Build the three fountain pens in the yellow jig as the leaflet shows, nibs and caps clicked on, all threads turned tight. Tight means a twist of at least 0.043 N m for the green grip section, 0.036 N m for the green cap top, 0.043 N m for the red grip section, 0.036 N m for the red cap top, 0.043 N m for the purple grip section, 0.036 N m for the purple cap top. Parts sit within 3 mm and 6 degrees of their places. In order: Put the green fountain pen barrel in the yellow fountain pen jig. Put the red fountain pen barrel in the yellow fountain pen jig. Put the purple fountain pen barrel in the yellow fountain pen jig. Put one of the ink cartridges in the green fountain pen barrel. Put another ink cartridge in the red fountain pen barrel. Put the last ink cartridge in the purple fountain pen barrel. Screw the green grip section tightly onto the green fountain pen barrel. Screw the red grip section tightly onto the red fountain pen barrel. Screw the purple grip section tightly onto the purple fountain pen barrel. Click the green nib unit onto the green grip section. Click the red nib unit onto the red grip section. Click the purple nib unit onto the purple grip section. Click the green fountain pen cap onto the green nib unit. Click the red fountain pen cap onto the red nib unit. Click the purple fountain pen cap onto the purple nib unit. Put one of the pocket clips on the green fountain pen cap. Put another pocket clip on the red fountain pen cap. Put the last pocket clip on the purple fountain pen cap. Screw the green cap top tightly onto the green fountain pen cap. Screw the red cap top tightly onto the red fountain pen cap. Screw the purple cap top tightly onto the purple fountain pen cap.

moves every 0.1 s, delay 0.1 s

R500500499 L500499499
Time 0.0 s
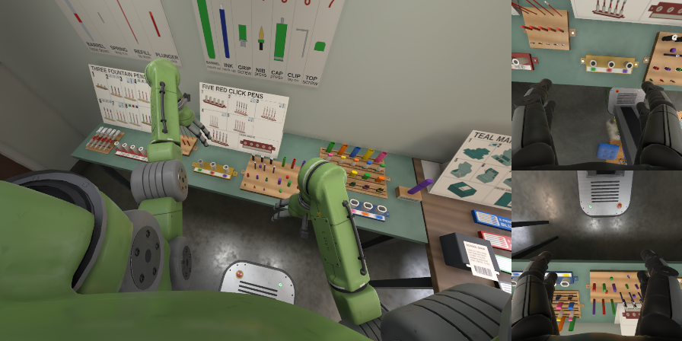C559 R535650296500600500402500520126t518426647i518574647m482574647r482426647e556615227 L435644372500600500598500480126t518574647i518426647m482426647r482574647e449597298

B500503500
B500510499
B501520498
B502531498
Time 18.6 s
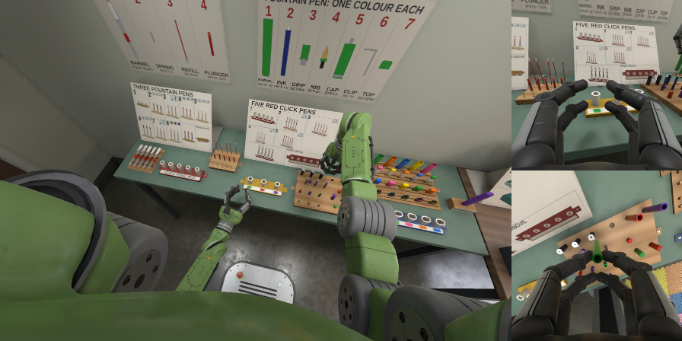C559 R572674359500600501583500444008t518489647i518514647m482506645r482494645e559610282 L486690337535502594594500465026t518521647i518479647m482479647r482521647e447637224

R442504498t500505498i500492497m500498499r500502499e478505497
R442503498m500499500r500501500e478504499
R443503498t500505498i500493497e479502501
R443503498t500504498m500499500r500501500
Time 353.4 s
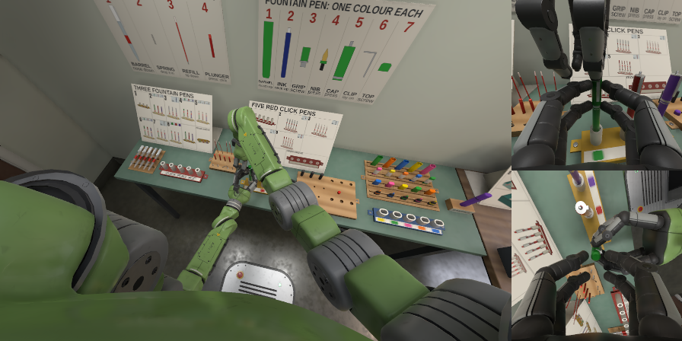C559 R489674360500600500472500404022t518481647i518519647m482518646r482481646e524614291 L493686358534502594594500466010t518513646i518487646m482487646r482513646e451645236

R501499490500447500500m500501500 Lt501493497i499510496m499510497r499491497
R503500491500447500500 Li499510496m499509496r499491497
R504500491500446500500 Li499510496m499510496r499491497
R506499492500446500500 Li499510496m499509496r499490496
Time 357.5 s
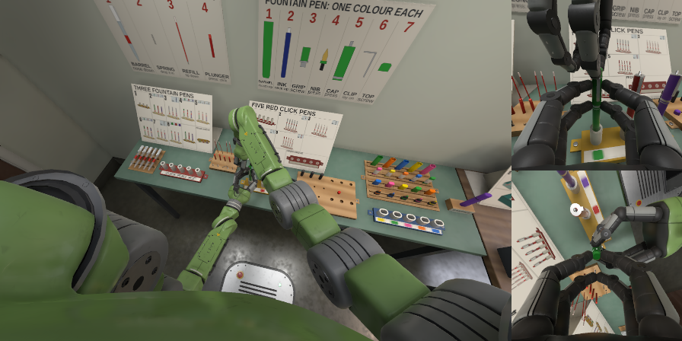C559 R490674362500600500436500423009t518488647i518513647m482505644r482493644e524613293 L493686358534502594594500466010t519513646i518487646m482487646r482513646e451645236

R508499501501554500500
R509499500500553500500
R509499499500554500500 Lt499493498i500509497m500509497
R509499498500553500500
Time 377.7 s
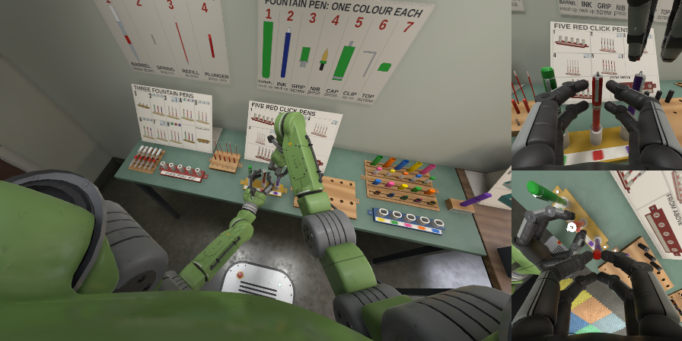C559 R521667352501600500573500568010t518488646i518514646m482507644r482494644e541615278 L509686355534502594594500466025t519520646i518480646m482480646r482520646e448646242

R472504504500489501500
R486512501
R496511499
R500505499
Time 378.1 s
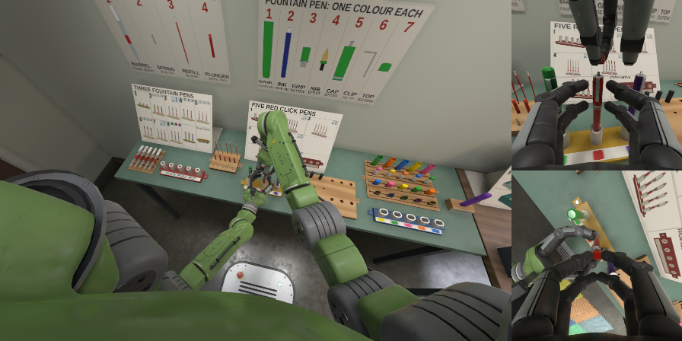C559 R513670353501600499566500575010t518488646i518514646m482507644r482494644e538614280 L509686355534502594594500466025t519520646i518480646m482480646r482520646e448646242

hold
R501501498
hold
hold
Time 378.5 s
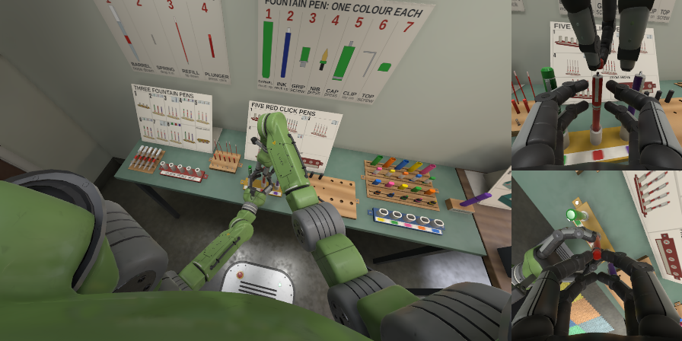C559 R513671353500600500566500575010t518488646i518514646m482507644r482494644e538615280 L509686355534502594594500466025t519520646i518480646m482480646r482520646e448646242

hold
hold
R501499499
R502499499
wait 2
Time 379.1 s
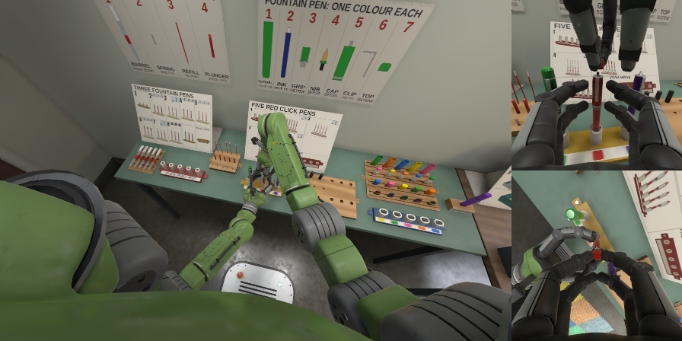C559 R513671353500600500566500575010t518488646i518514646m482507644r482494644e538615280 L509686355534502594594500466025t519520646i518480646m482480646r482520646e448646242

hold
R500501498 Li500501500
R500503498 L501499500t500496499i500506498m500505499r500495499
R500505498 Lt500499500i500501500m500501500r500499500
R500505498 Lt500499500i500502500m500502500r500498500
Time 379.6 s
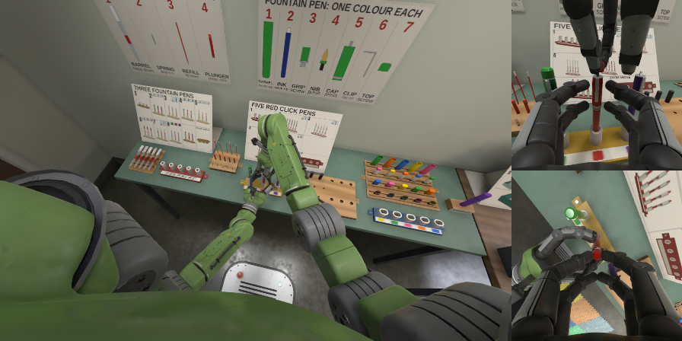C559 R513673353500600500566500575010t518488646i518514646m482507644r482494644e538616280 L509686355534502594594500466019t519518646i518483645m482482646r482518646e448646242

R500504499 Lt500496499i500506498m500506498r500494498
R501501499 Lt500497501i500503501m500503501r500497501
Lt500497501i500502501m500502501r500498501
Lt500500501i500502501m500502501r500503501
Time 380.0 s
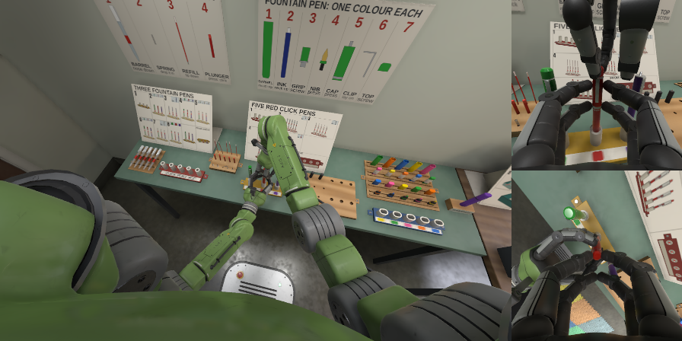C559 R513674353500600500566500575010t518488646i518514646m482507644r482494644e538616280 L509686355534502594594500466015t519516646i518486646m482485646r482516646e448646242

R500500499 Lt500502500i500504500m500504500
Lt500498500i500501500m500501500r500498500
Lt500494498i500506498m500505498r500492498
Lt500491497i500509496m500509496r500488496
Li500510496
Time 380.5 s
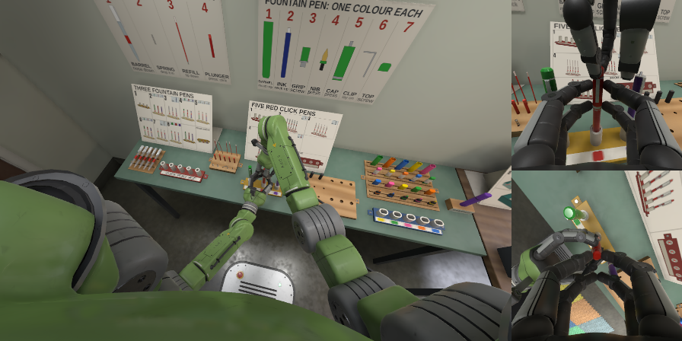C559 R513674353500600500566500575010t518488646i518514646m482507644r482494644e538616280 L509686355534502594594500466011t519515646i518488646m482487646r482514646e448646242

Lr500491497
Ri501492497
hold
R500500499500503500500t500507497i501490496m500496498r500504498
R498500497500522500500t500510496i501486494m500492496r500508496
R495500495501542500500i501486494m500491496r500509496
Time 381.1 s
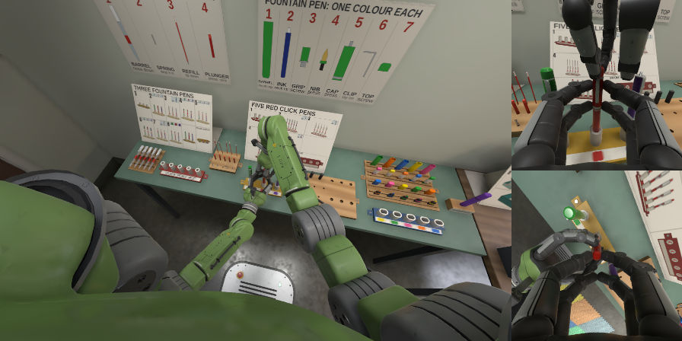C559 R513674353500600500568500574009t518488646i518513646m482507644r482494644e538617280 L509686355534502594594500466011t519514646i518488646m482487646r482514646e448646242

R493500495501552500500i501486495
R492500496500554500500i501486495
R492500499500554500500i501486495
R492500500500554500500i501486495
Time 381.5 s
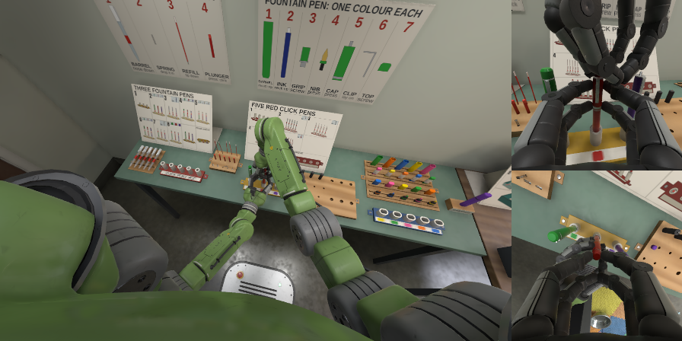C559 R510674351500600500599500513009t518488646i518513646m482506644r482495644e537619279 L509686355534502594594500466011t519514646i518488646m482487646r482514646e448646242

R493500502500554500500i501486495
R494500503500554500500i501486494
R495500504500554500500i501486494
R495499505500554500500i501486494
